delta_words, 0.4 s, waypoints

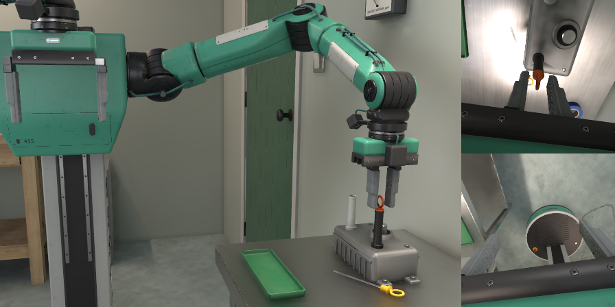R -256 59 664, 0 100 0, -97 0 -23, 110. L 287 236 813, -1 100 1, 97 1 23, 26. Camera 392, 0 18 98, 100 0 0

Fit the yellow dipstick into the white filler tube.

R right 0 tipaway 0 L up 27 near 1 cw 3
